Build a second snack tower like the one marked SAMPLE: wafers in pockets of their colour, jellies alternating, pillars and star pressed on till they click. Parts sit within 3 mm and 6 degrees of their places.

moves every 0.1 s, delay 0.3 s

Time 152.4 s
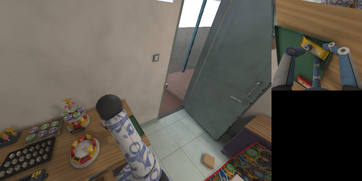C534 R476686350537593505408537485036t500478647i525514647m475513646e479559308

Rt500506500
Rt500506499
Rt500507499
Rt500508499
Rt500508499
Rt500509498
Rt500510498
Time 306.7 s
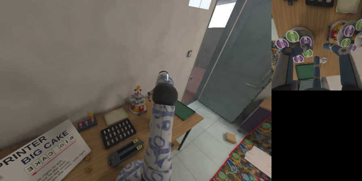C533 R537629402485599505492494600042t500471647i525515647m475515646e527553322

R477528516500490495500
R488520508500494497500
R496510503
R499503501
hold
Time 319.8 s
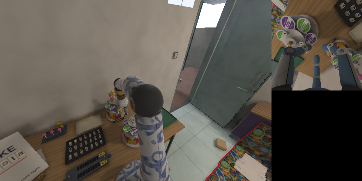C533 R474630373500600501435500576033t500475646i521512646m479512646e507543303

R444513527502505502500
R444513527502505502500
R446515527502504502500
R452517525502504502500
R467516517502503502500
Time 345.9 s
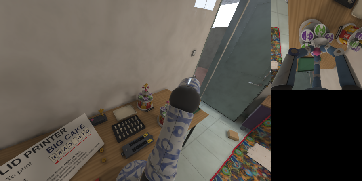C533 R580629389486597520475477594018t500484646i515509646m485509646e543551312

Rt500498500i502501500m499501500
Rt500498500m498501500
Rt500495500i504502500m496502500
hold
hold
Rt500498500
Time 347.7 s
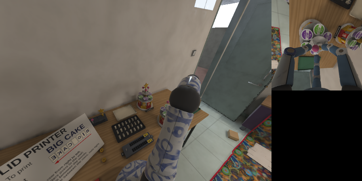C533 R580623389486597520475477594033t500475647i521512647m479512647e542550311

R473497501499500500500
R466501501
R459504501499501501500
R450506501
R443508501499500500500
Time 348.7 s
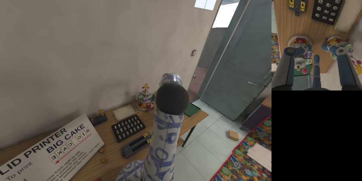C533 R539624390487597519476479595033t500475647i521512647m479512647e527543303

R437509501
R436510501499501501500
R436510501499501501500
R436510502
R436509501
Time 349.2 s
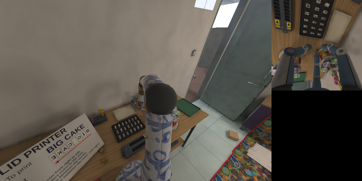C533 R504629391488598517477480595033t500475647i521512647m479512647e518543303

R436509501499500500500
R436510501499501500500e479513519
R436510502
R436509501
R436510501500500501500
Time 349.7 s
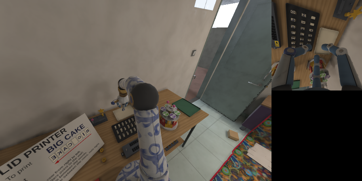C533 R469634391488598515478483596033t500475647i521512647m479512647e508546310

R437510501
R437510502500501501500
R436510502
R437512502500500500500
R440515502500500500500
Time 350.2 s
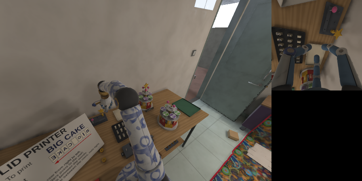C533 R434640392488598514479484596033t500475647i521512647m479512647e492557320

R446524501500501501500
R457534501
R472542502500500501500
R486545502
R495537501
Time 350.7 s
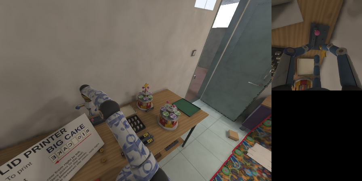C533 R403649392489599513481485597033t500475647i521512647m479512647e470580327

R499524501
R501511501
R501504501
hold
hold
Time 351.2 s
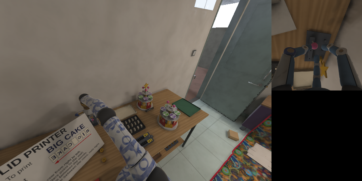C533 R397668393489599512481486597033t500475647i521512647m479512647e463594330

R501512498
R502522497t500503500i496498500m503498500
R501517498t500505500i495497500m505497500
Rt500505500i495497500m505497500
Rt500505500i494497500m505497500
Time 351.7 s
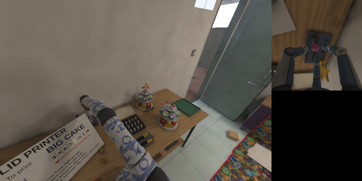C533 R397672392488599513481485597033t500475647i521512647m479512647e463594330

Rt500505500i494497500m505497500
Rt500505500i498499499m503498499
Rt500503498i495497497m505497497
Rt500506496i491494494m510495494
Rt500508496i487492493m513493493
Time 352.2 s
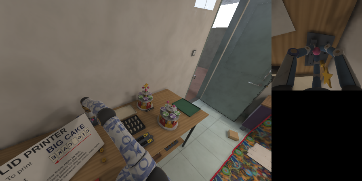C533 R397674392488598513481485597020t500482647i515509648m484509648e463595330

Rt500508496m512493494
Ri488494494
hold
hold
R501494500
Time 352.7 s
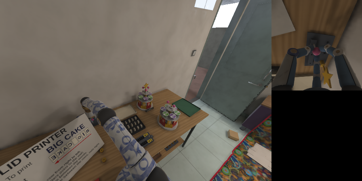C533 R397674392488598513481485597018t500482646i514508647m485508647e463595330

R502486501
R509473502
R519463503
R536464503501499500500
R549470503
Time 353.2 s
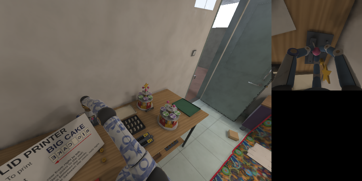C533 R398670392488598513481485597018t500483646i514508647m485508647e463594330

R558475503
R560479503501499499500
R561480503
R561480503
R561481504500500500500
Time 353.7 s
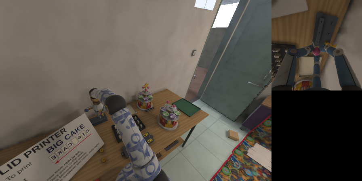C533 R421654394487598515480483596018t500483646i514508647m485508647e478571327

R561481504501499499500
R561480504
R560480504
R561481504500500500500
R561480504501499500500
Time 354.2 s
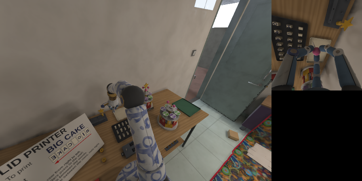C533 R454644396488598517478480596018t500483646i514508647m485508647e497555320

R561480504501499499500
R561481504
R561481503500500499500
R561481503501500499500
R560481504501500500500
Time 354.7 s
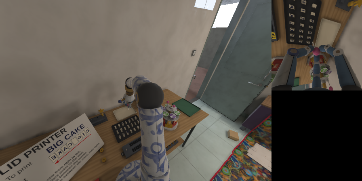C533 R487633398488597519477479595018t500483646i514508647m485508647e512547312

R560481504501499500500
R560481504
R561481504501500499500
R561481504501500499500
R560481503
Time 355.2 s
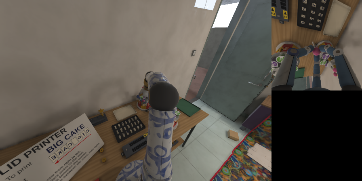C533 R520622400487597521476477594018t500483646i514508647m485508647e522545308

R560481503501500500500
R560481504502499499500
R561482504
R560485504501500500500
R557496504501500500500
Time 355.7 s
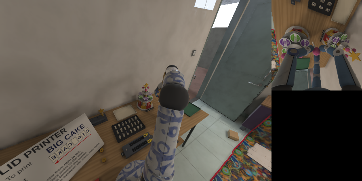C533 R553612401487597522476475594018t500483646i514508647m485508647e532547311

R552509503
R536528502501500499500
R519540501e513506500
R506536500e507501497
R501525500501500500500e502500499
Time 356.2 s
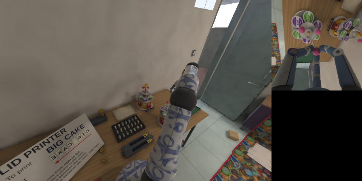C533 R583610403487596524475474593018t500483646i514508647m485508647e547558320

R499512500
R499503500
hold
hold
R499501498502500500500
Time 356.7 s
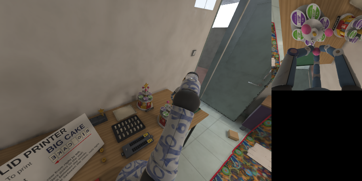C533 R586624403488596525474473593018t500483646i514508647m485508647e551559320

R499502497504500500500
R499501498
R500501500
hold
R501501500
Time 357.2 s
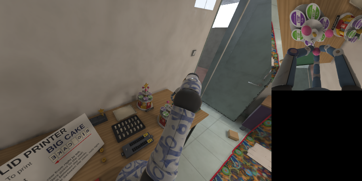C533 R586624403488595528474470592018t500483646i514508647m485508647e550558318

R500501500
R500502500
R500503500
R500504500
hold
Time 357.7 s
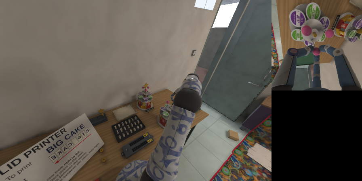C533 R586625403488595528474470592018t500483646i514508647m485508647e550558318

hold
hold
R501502499t500507497i488495494m513494494
R501503500500500501500
R501503500500500502500
R501503501499500502500
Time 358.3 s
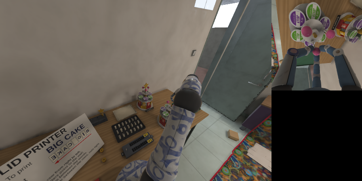C533 R586626403488595528474470592018t500483646i514508647m485508647e550558318

R501503501
hold
hold
hold
Rt500504498i493496496m508496496
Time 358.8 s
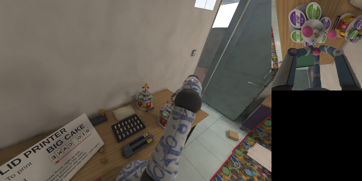C533 R587628403486595527475470592018t500483646i514508647m485508647e552559319

Rt500501500i499499500m501499500
Rt500499500i501500500m499500500
Rt500499500i501501500m499501500
Rt500498500i501501500m498501500
Rt500497500i502501500
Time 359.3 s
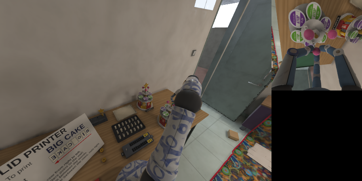C533 R587628403486595527475470592019t500482646i515508647m485509647e552559319

Rt500495500i505503500m495503500
Rt500497500m496502499
Rt500498500
hold
hold
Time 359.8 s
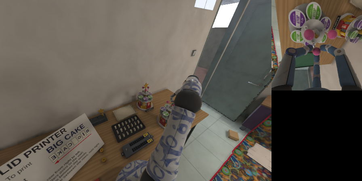C533 R587628403486595527475470592026t500478646i518510647m482510647e552559319

hold
R500498500
R500496500
R500493500
R500491499t500502500i496498499m502499500
R500489498497502499500t500504500i495497499m504498500
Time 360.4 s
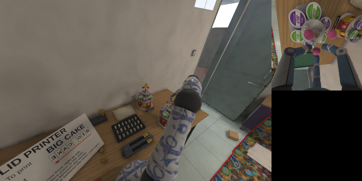C533 R587628403486595527475470592032t500476646i521512647m479512646e552559319

R500488496494504498500t500504500
R500491494492506497500t500504500i496498500m504498500
R500494493490507497500t500502499i497498499m503498499
R500496492489507496500t500511495i486492493m514492493
R500499493489507495500t500501500i498499500m502499500
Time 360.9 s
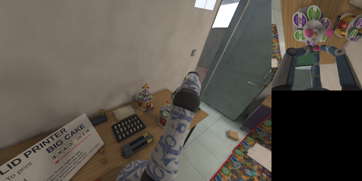C533 R587623402488597522478476594024t500480646i517509646m482510646e550559320

R500502493490506495500t500507497i491495495m509495495
R500505493491506496500t500496503i506504504m495503504
R500509495494505497500m495503503
R500510498497502498500
R500508499
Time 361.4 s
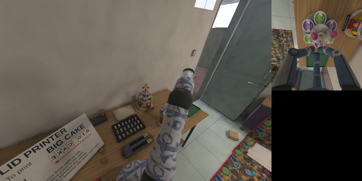C533 R587622397498600505490495599005t500487644i508504643m491505643e547561324

R499506499499501500500
R497505498i501500500
R496505498
R497503499
hold
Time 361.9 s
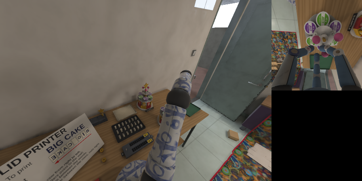C533 R587627396500600500494500600017t500483647i514508647m485508647e546562326

hold
hold
R499500497
R498500495500499500500
R498500494
R498499495
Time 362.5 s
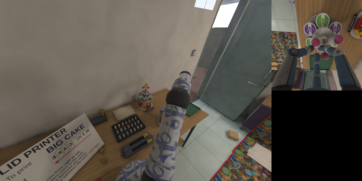C533 R586628395500600500494500600018t500483647i515508647m485509647e545562326

R498499496
R498500497
R499500498
R499499499
hold
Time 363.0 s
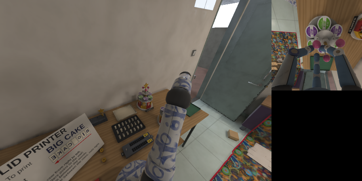C533 R585628393500600500493500600018t500483647i515508647m485509647e544559323

R500500501
R502500503
R503500505
R502500504
hold
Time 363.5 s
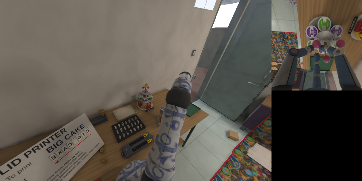C533 R585628393500600500493500600018t500483647i515508647m485509647e544559323

hold
R500500500
hold
R501499501
R502497501
R503495501
R502492501
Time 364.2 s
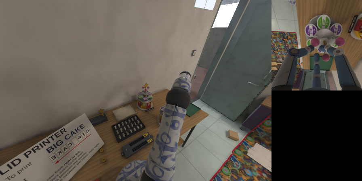C533 R585628394500600500493500600018t500483647i515508647m485509647e545560324

R500489502500497500500
R498486503500494500500
R496486503500490500500
R494487504500486500500
R491489505500483500500
